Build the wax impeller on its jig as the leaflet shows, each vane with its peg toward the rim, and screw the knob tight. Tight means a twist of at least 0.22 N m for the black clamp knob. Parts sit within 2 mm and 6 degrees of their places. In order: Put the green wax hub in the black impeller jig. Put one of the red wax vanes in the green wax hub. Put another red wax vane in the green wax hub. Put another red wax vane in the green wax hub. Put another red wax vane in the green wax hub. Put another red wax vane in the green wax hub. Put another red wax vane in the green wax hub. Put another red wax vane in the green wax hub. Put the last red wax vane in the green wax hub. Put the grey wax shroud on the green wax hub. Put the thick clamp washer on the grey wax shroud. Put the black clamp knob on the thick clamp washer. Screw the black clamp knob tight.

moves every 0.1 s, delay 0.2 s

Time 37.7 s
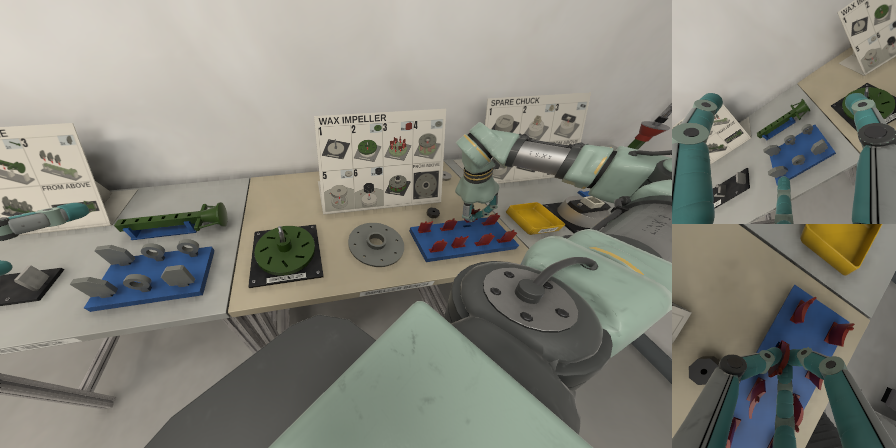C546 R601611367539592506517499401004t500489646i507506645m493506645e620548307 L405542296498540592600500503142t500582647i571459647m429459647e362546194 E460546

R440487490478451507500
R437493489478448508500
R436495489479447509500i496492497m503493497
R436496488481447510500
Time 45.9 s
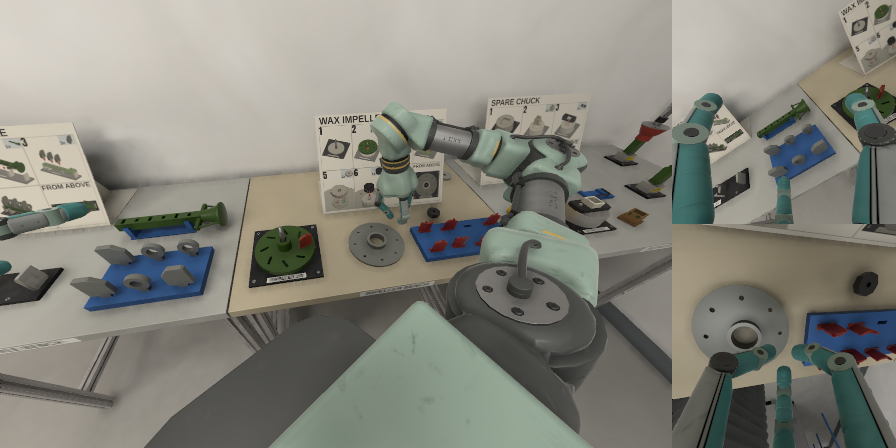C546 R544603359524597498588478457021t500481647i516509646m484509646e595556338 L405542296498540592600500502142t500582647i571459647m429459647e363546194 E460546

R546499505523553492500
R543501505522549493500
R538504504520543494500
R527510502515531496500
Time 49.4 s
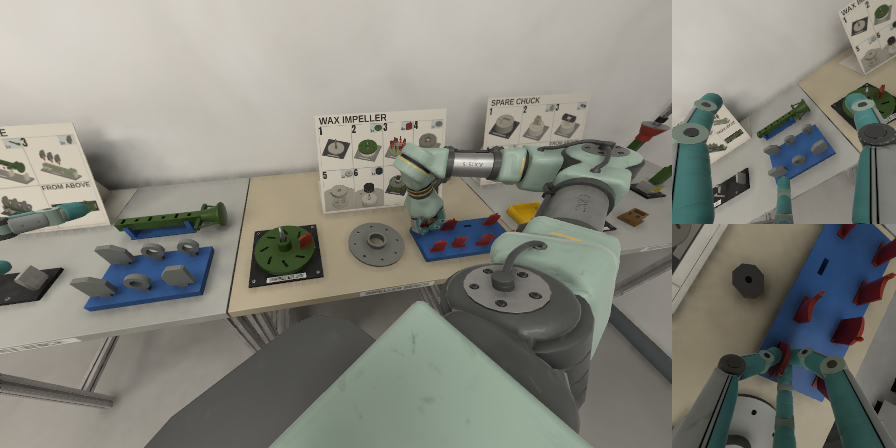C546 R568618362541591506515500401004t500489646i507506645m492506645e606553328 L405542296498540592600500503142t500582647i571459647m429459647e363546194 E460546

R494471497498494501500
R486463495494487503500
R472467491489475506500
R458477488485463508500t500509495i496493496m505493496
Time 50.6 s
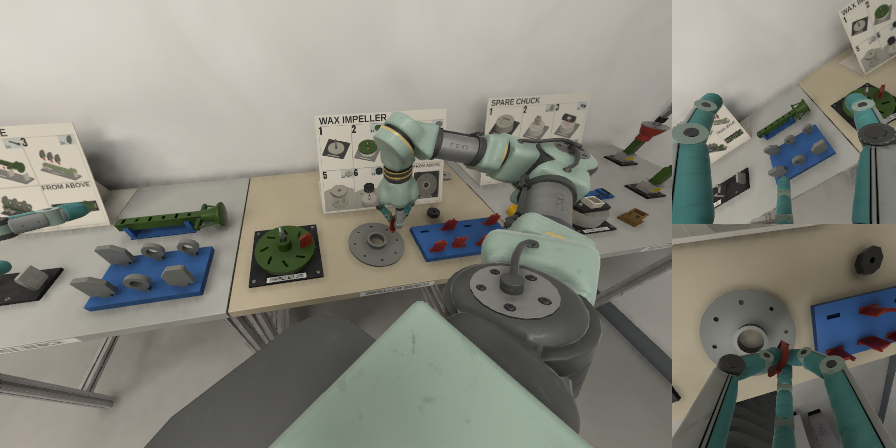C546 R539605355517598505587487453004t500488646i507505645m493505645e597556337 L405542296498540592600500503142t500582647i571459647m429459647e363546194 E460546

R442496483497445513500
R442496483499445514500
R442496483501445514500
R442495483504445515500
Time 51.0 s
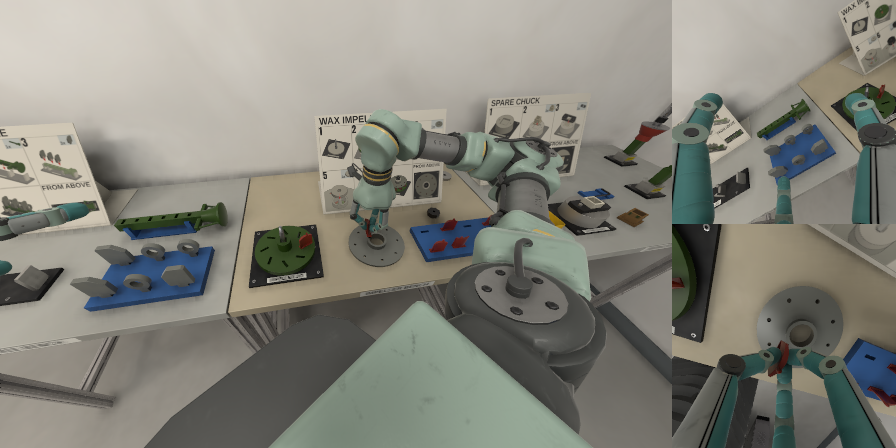C546 R523605351503600503600497502004t500488646i508505645m493505645e588559343 L405542296498540592600500503142t500582647i571459647m429459647e363546194 E460546

R442495483506445515500
R442495483508446515500
R442496483510446515500i498493497m502492497
R444497484512448515500
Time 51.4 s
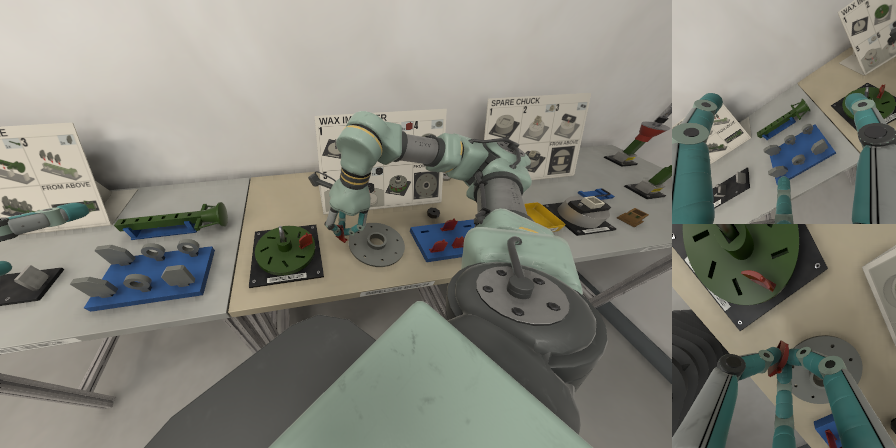C546 R505604346487599501582510556004t500488646i507505645m493505645e579561348 L405542296498540592600500503142t500582647i571459647m429459647e363546194 E460546

R449504485513453514500
R457512487512461512500
R471518491508473509500
R484520494505485505500
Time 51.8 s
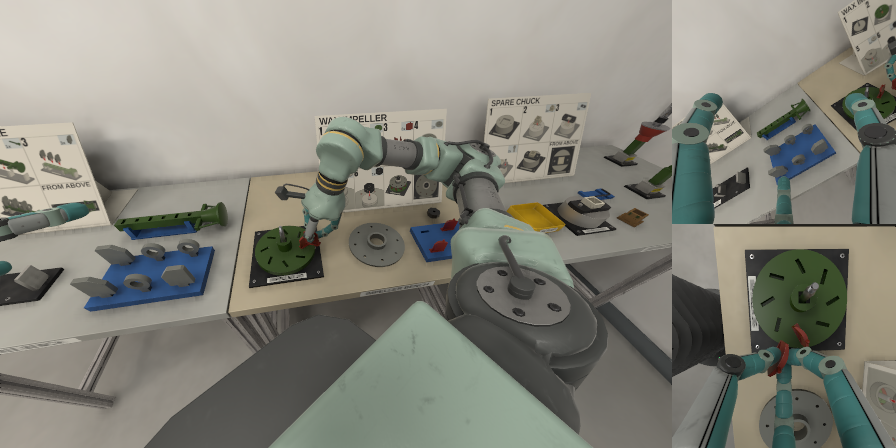C546 R485603341470595500531510594004t500488646i507505645m492505645e569564352 L405542296498540592600500503142t500582647i571459647m429459647e363546194 E460546

R494515497
Rt500511494i499493498m502493498
hold
hold
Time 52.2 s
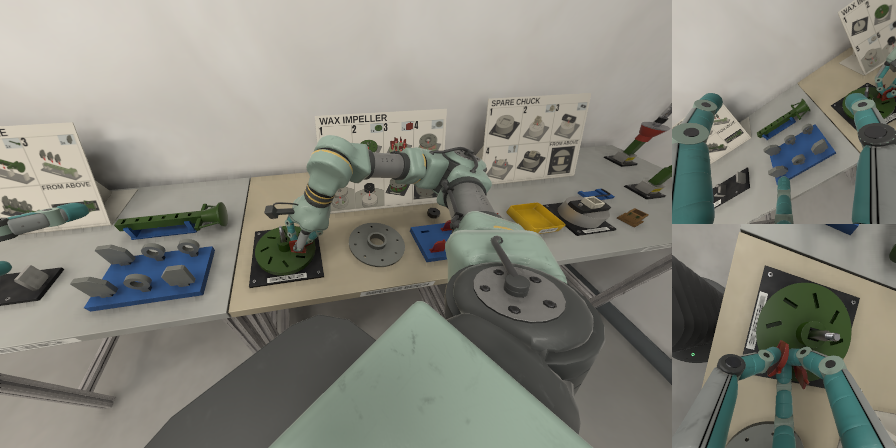C546 R477609339464593499508504600004t500488646i507505645m492505645e566568352 L405542295498540592600500503142t500582647i571459647m429459647e363546194 E460546

hold
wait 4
R501504500500501500500
R502508500500503500500
R502510500
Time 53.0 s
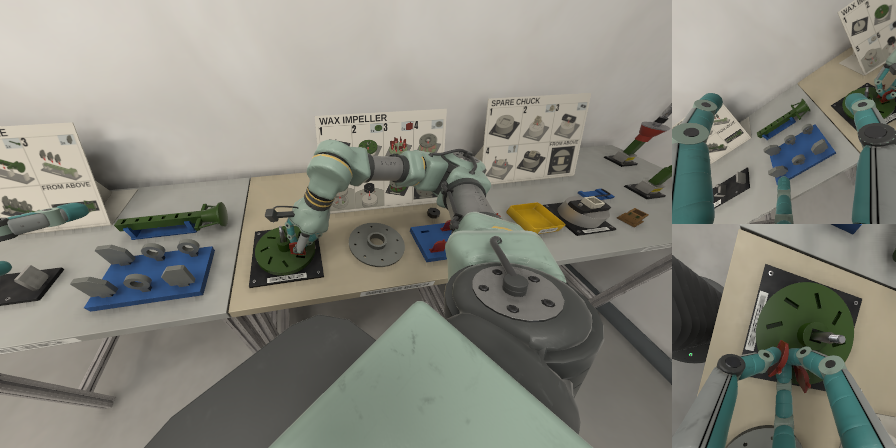C546 R477610339463593499508504600004t500488646i508505645m492505645e566569352 L405542295498540592600500503142t500582647i571459647m429459647e363546194 E460546

R502508500
R501507500
R501507500
R501507499
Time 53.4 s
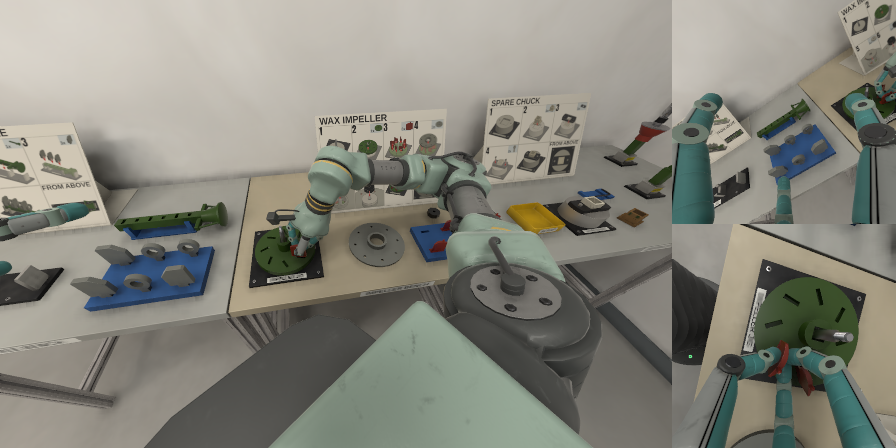C546 R477613339463593500510504599004t500488646i508505645m492505645e566570352 L405542295498540592600500503142t500582647i571459647m429459647e363546194 E460546

R501507499
R501505499
hold
hold
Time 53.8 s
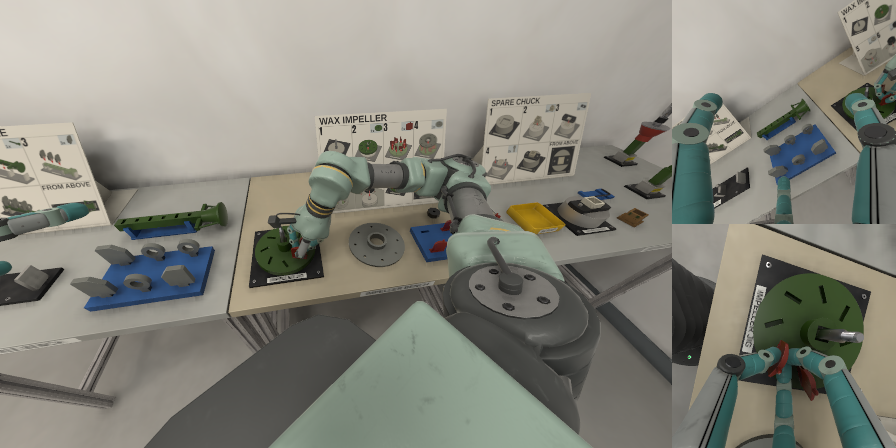C546 R477615339463593500510504599004t500488646i508505645m492505645e567571351 L405542295498540592600500503142t500582647i571459647m429459647e363546194 E460546

hold
R500501500t500506498i499497499m501496499
Rt500501500i499500500m500499500
Rt500499500i501501500m499501500
R500499499t500498499i503501500m497502500
R500492499t500497499i504502500m496502500
R502483499500501500500t500495499i507503500m493503500
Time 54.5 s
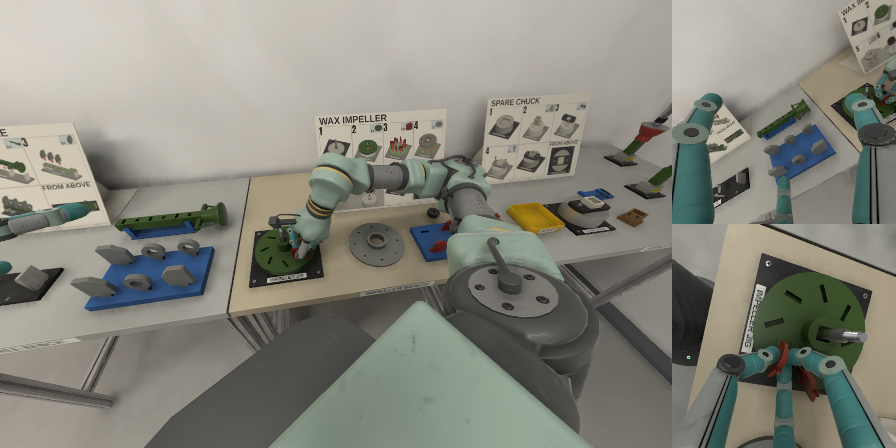C546 R477616340463593500510504599005t500486647i508505646m492505645e567572351 L405542296498540592600500503142t500582647i571459647m429459647e363546194 E460546

R508471499499505499500t500496500i506503501m494503501
R518463500497512497500
R535467502493525493500
R552476503489537490500
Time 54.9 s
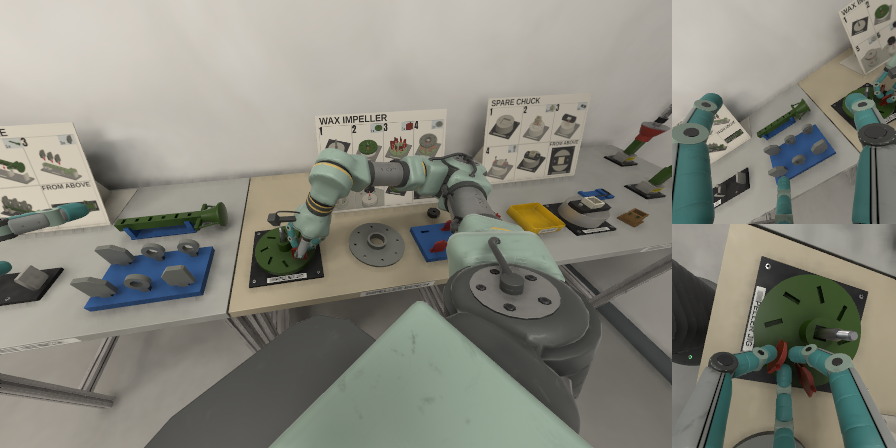C546 R478613339464593500511504599017t500482646i514508646m486508645e567570352 L405542295498540592600500503142t500582647i571459647m429459647e363546194 E460546

R564486504487546487500i501501500m499500500
R570492505487551487500
R572494505489554486500
R572495505491555486500
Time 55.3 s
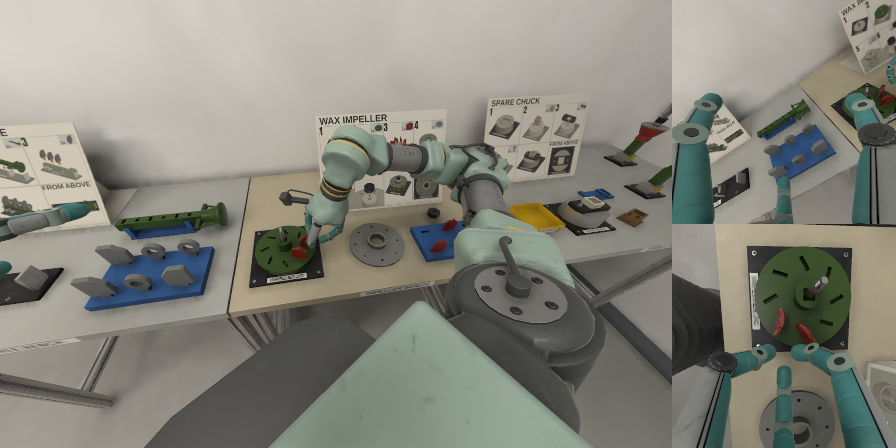C546 R491604340472596502542511590021t500481646i516509646m484509646e575564350 L405542295498540592600500502142t500582647i571459647m429459647e363546194 E460546

R572495504493555486500
R572495504495555487500
R572495504497555487500
R573495504500555487500
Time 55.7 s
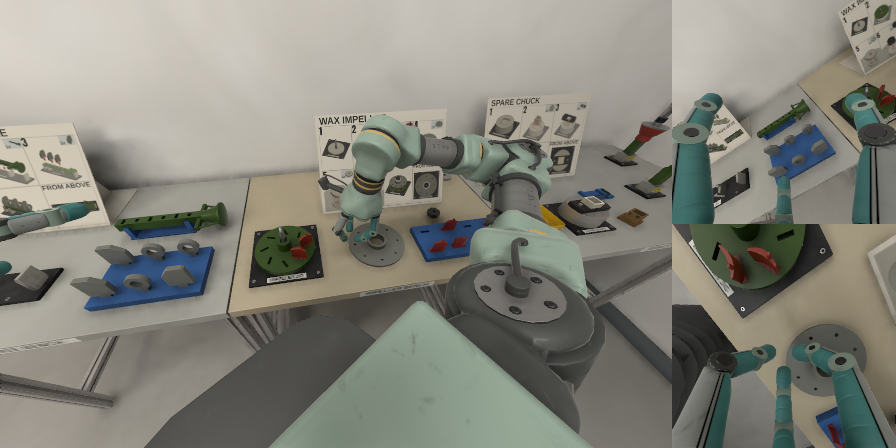C546 R513603342487599503585510552021t500481646i516510646m484509646e589559343 L405542296498540592600500502142t500582647i571459647m429459647e363546194 E460546

R573496505502555487500
R572496505504556487500
R572496505506556488500
R572495504508555488500
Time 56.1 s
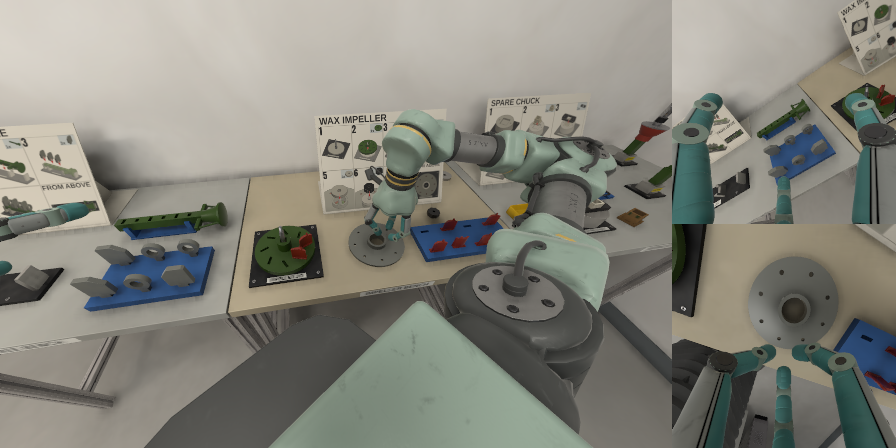C546 R532602343500600504600500504021t500481646i516510646m484509646e602553332 L405542296498540592600500502142t500582647i571459647m429459647e363546194 E460546

R573495504510554488500
R572495504513554488500
R572495504515553488500e523482460
R570497504516552488500e520486463
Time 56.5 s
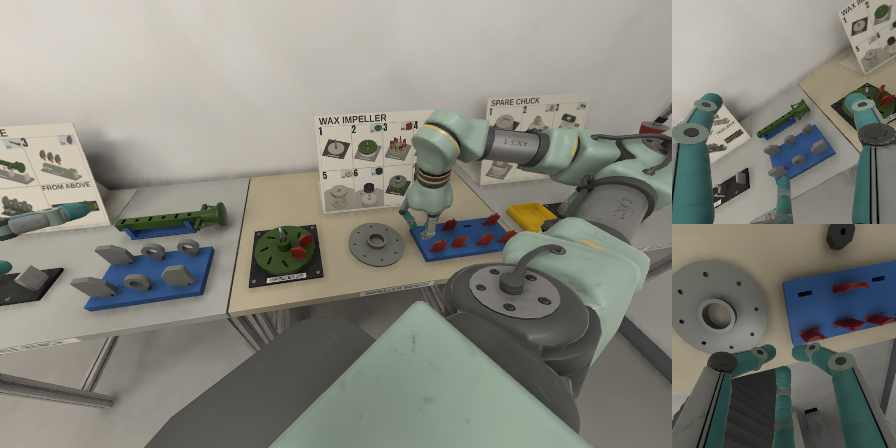C546 R557601345517598505580489441021t500481646i516510646m484509646e613546319 L405542296498540592600500502142t500582647i571459647m429459647e363546194 E460546

R562506504516545490500e516494469
R551516503514537492500
R534522502510524494500
R519523500
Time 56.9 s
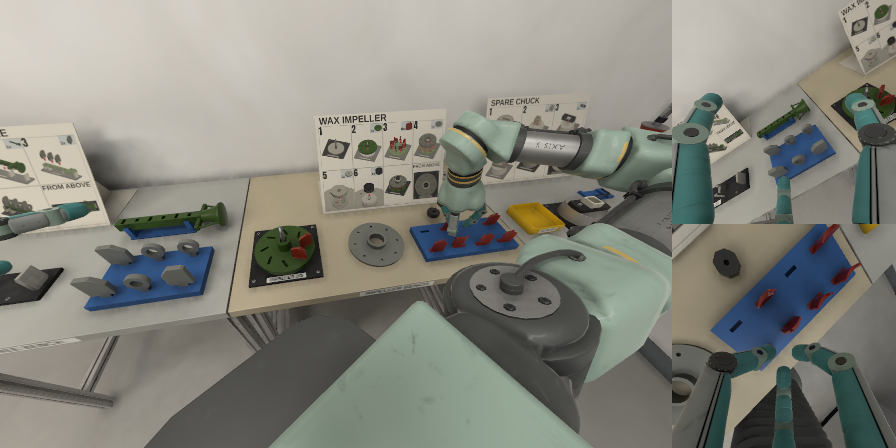C546 R579600347532594506536493407021t500481646i516510646m484509646e619541307 L405542296498540592600500502142t500582647i571459647m429459647e363546194 E460546

R508516499503506498500
hold
hold
hold
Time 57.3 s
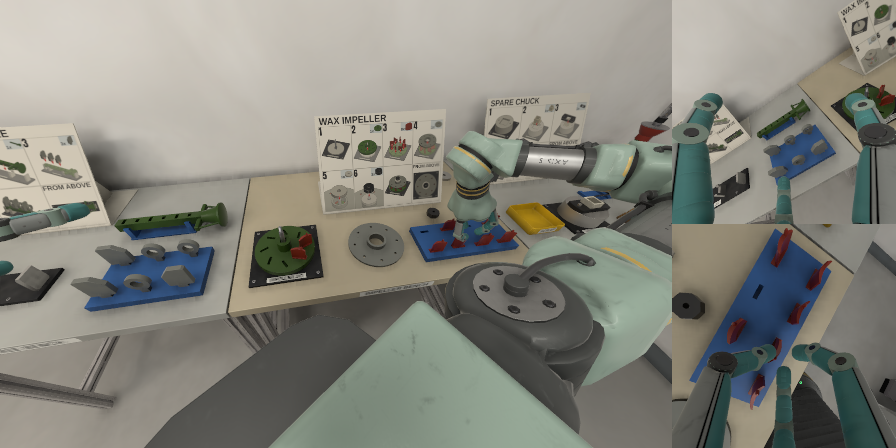C546 R587607347538592506516500401021t500481646i516510646m484509646e621542304 L405542296498540592600500502142t500582647i571459647m429459647e362546194 E460546

hold
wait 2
R500503499
R500509499
R500517499
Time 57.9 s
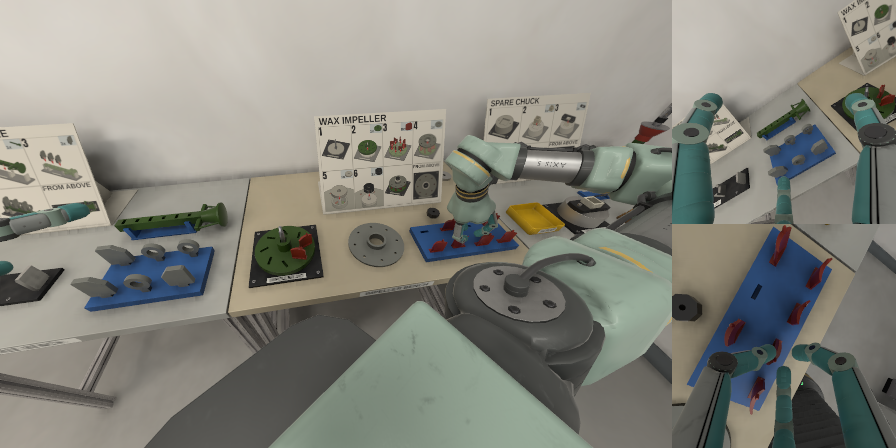C546 R588608347539592506515500401021t500481646i516510646m484509646e621542304 L405542296498540592600500503142t500582647i571459647m429459647e362546194 E460546

R500523499499500501500
R500523499
R499519499
R499512499500499500500
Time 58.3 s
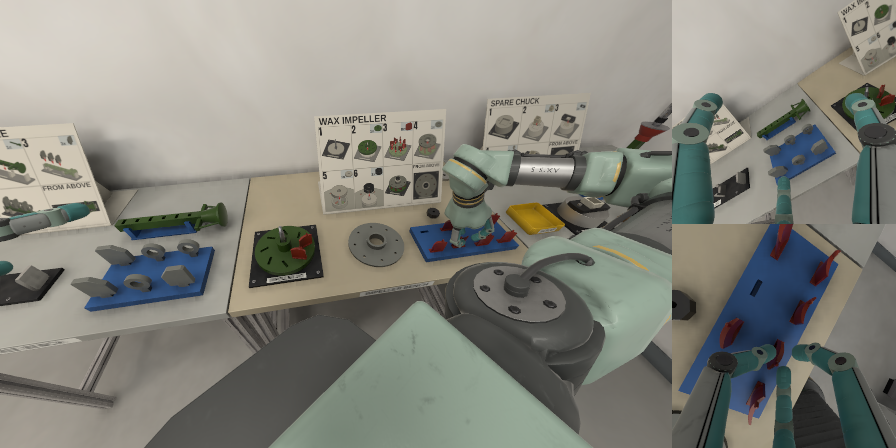C546 R588614347539592506515500401021t500481646i516510646m484509646e621543305 L405542296498540592600500503142t500582647i571459647m429459647e363546194 E460546

hold
hold
hold
R500499498
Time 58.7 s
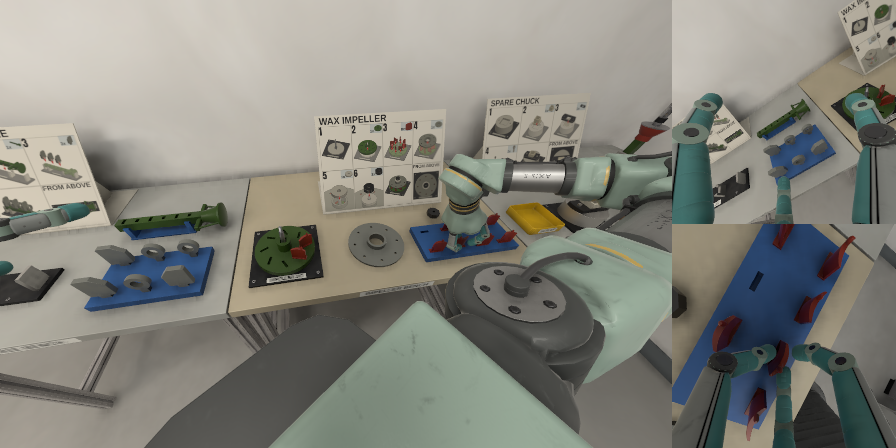C546 R587618347538592506516500401021t500481646i516510646m484509646e620544306 L405542296498540592600500503142t500582647i571459647m429459647e362546194 E460546

hold
Rt500504500i497498500m503499500
Rm503498500
Rt500504500i496498500m503498500
Rt500504500i496498500m504498500
Rt500504500i496498500
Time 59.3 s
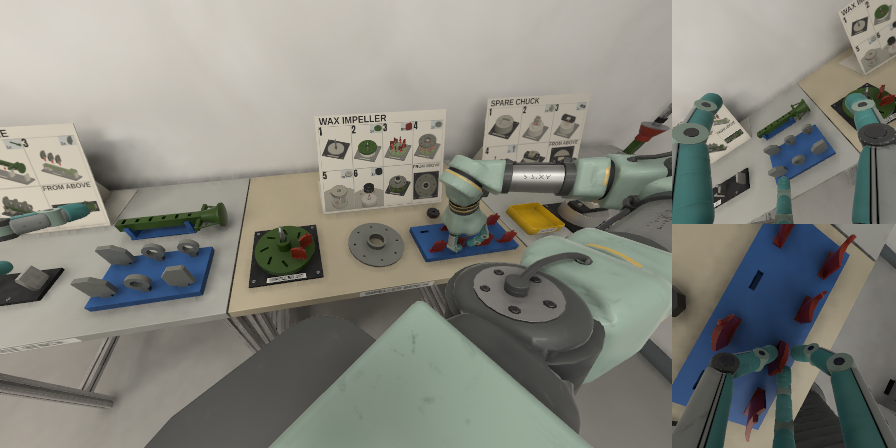C546 R587618347538592506516500401018t500483646i515509646m485509646e620544306 L405542296498540592600500503142t500582647i571459647m429459647e362546194 E460546

Rt500504500i496497500m504498500
Rt500505500i496497500m504498500
Rt500501500i499499500m500499500
Rt500503498i496497497m504497498
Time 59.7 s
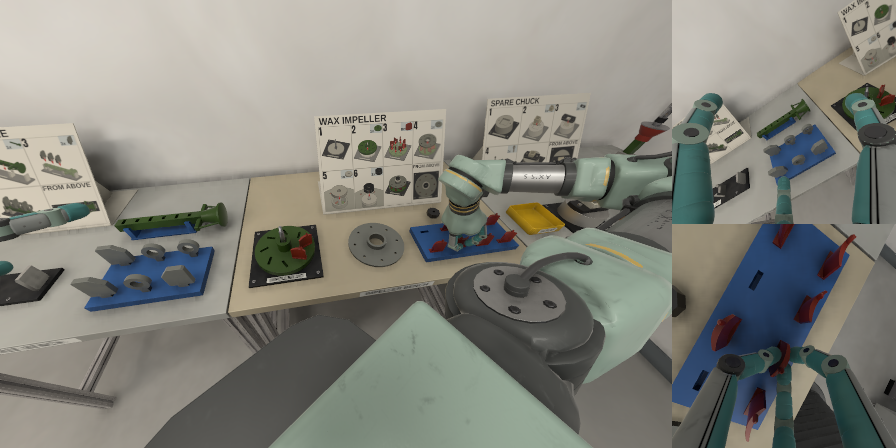C546 R587618347538592506516500401009t500488647i511507647m489507646e620544306 L405542296498540592600500503142t500582647i571459647m429459647e362546194 E460546

Rt500507496i492494494m508495495
R501498499t500509495i489493493m510494493
R500492499i491494494m508494494
R500483499t500509495i493494495m505494496
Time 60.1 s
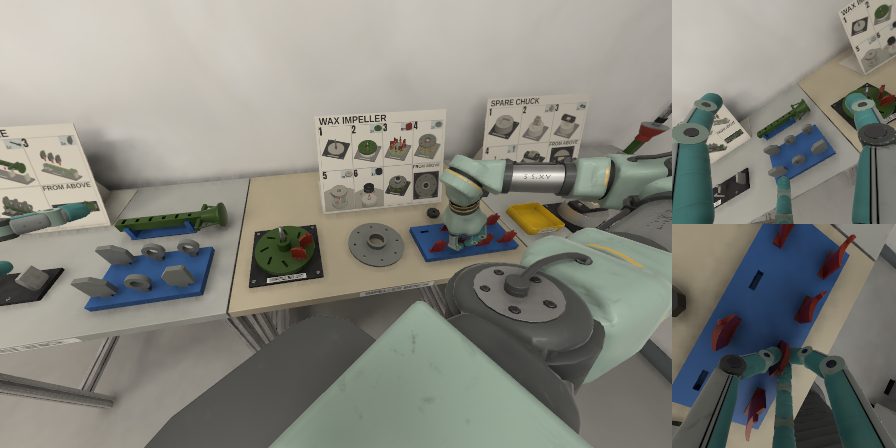C546 R587618347538592506516500401006t500488647i509506646m491506646e620544306 L405542296498540592600500503142t500582647i571459647m429459647e363546194 E460546

R497469499500499500500t500508496
R490458499499496501500i494493496e500494499
R470457500496486503500e495500512
R449463501493476506500e486505528
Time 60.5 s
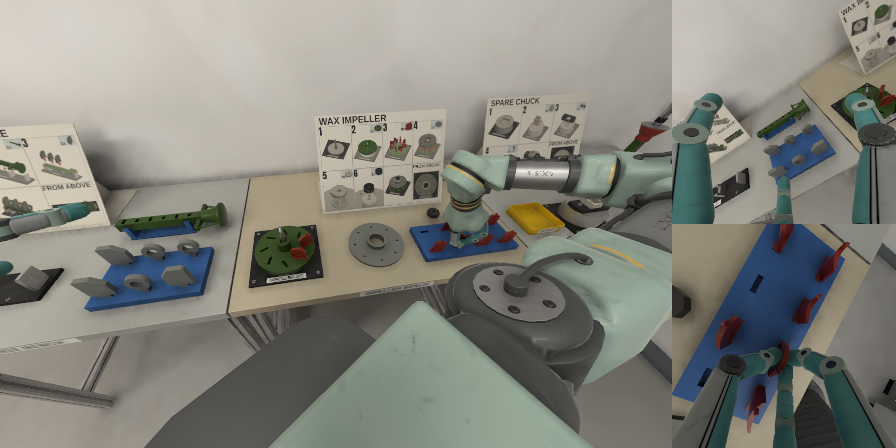C546 R587616347538592506516500401003t500489646i507506645m493506645e620543305 L405542296498540592600500503142t500582647i571459647m429459647e362546194 E460546

R430475502491467507500t500509496i495493496m504493497e477513545
R420484502491462508500
R416490502492460508500
R415492502493459509500
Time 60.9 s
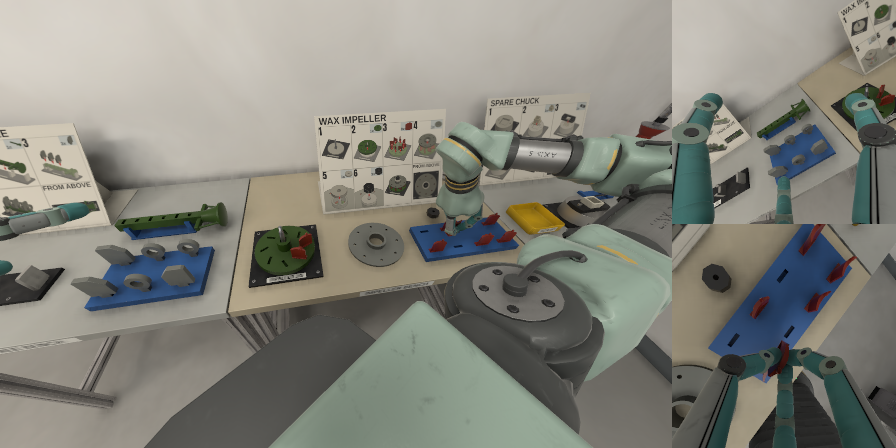C546 R575603348533594508535496406003t500488646i507505645m493505645e618543311 L405542296498540592600500503142t500582647i571459647m429459647e362546195 E460546

R415492501495458508500
R414492500496457508500t500510495m503493497
R413492497498456508500
R413492493499456508500
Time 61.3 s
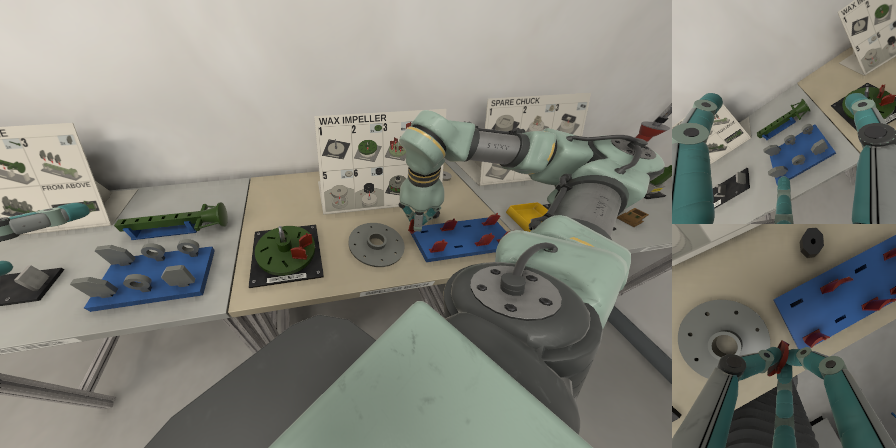C546 R549601350520597512571494430003t500488647i507505645m493505645e606551328 L405542296498540592600500503142t500582647i571459647m429459647e363546194 E460546

R414492489500456507500i496493497
R415492485502455506500e431508539
R416492480504455506500e430502534
R417492476506455506500
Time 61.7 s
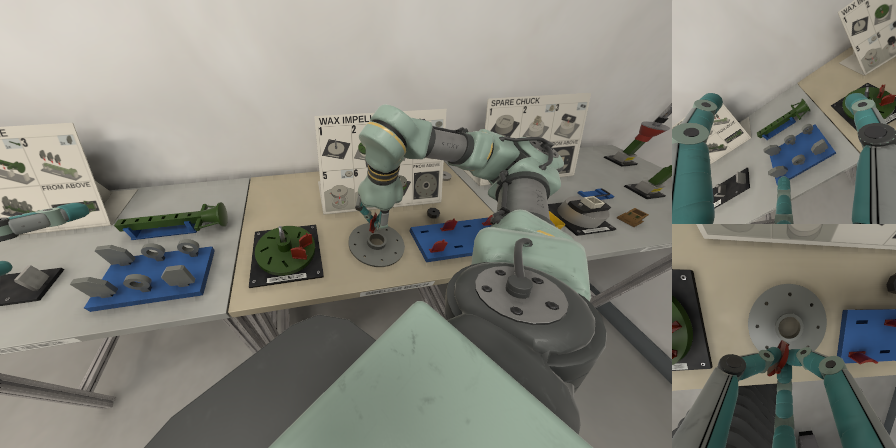C546 R523599349506599515595499469003t500488647i507505645m493505645e587558344 L405542296497540592600500503142t500582647i571459647m429459647e363546194 E460546

R418492472507455506500m502493497
R419494469509455505500
R421499469510456505500
R426506469511459504500
